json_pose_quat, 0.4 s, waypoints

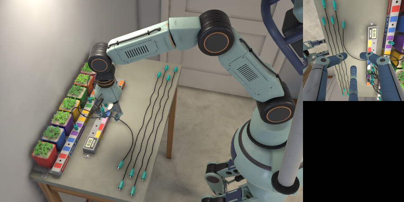R 526 132 1029, -6 4 -100, 81 -58 -7, 37, tips 0 -26 147, 23 13 147, -23 13 146. Base. Camera 214 810 1909, 16 -65 -74, -97 -23 0
{"arm": {"position": [0.526, 0.132, 1.029], "rotation": [0.033, -0.889, -0.457, 0.016], "gripper": 0.037, "thumb": [0.000, -0.026, 0.147], "index": [0.023, 0.013, 0.147], "middle": [-0.023, 0.013, 0.146]}, "base": [0.000, 0.000, 0.000]}

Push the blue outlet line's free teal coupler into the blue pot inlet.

{"arm": {"position": [0.495, 0.170, 1.011], "rotation": [0.080, -0.962, -0.261, 0.022], "middle": [-0.023, 0.013, 0.147]}, "base": [-0.001, 0.000, 0.000]}
